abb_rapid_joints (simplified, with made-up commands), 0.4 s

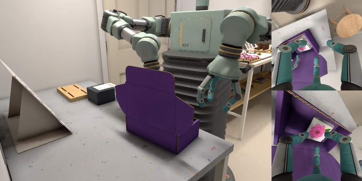R joints 98 12 -111 94 111 -64 12, 507 50 95, 9 27 -96, 6 96 27, 50, tips 0 -33 147, 28 17 147, -29 16 147. L joints 77 50 -65 107 127 -117 2, 492 239 163, 7 -18 -98, 4 98 -18, 64, tips 0 40 147, 35 -20 147, -35 -20 147. Torso joints 367. Base. Camera 1099 415 416, -74 -59 -33, -62 79 -3
T_ROB_R: MoveAbsJ [98.3,12.3,-110.7,94.0,111.4,-63.7,12.0], v10, fine, tool0;
T_ROB_R: g_MoveTo 50.0;
T_ROB_R: Set_thumb [0.0,-33.2,146.7];
T_ROB_R: Set_index [28.2,16.8,146.9];
T_ROB_R: Set_middle [-28.6,16.5,146.5];
T_ROB_L: MoveAbsJ [76.5,50.2,-65.5,107.1,127.5,-117.0,2.4], v10, fine, tool0;
T_ROB_L: g_MoveTo 64.0;
T_ROB_L: Set_thumb [0.0,39.8,147.0];
T_ROB_L: Set_index [34.5,-20.1,146.7];
T_ROB_L: Set_middle [-34.7,-20.3,146.8];
Set_torso [367.2];
Set_base [0.0,0.0,0.0];

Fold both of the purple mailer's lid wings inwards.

T_ROB_R: MoveAbsJ [100.2,11.1,-110.6,93.4,114.7,-66.2,12.4], v40, fine, tool0;
T_ROB_R: g_MoveTo 50.7;
T_ROB_R: Set_thumb [0.0,-33.2,147.1];
T_ROB_R: Set_index [28.4,16.8,146.8];
T_ROB_R: Set_middle [-28.3,16.9,147.0];
T_ROB_L: MoveAbsJ [76.5,50.1,-65.5,107.1,127.5,-117.0,2.5], v10, fine, tool0;
T_ROB_L: g_MoveTo 63.7;
T_ROB_L: Set_thumb [0.0,39.6,147.0];
T_ROB_L: Set_index [34.4,-19.9,146.3];
T_ROB_L: Set_middle [-35.3,-20.1,146.7];
